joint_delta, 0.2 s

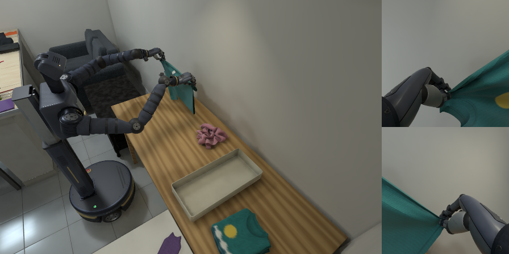R joints 73 16 -33 66 18 -54 23, 822 -167 1148, 63 4 -77, 77 7 63, 0, tips 17 38 124, 22 52 126, 7 50 126, -12 47 122, -28 49 109. L joints 90 40 -73 79 30 -52 57, 786 256 1147, 63 5 -78, -77 -7 -63, 0, tips 15 -37 124, 22 -52 126, 3 -51 125, -12 -47 122, -28 -48 109. Torso joints 641. Base. Camera 265 -1228 1896, 33 64 -69, 89 -46 0

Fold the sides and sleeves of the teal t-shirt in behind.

R460521505569495471520500t504539478i496475487m499488493 L487531490562484481534501t506460478i497524487m502512494r500500500l500500500 T503
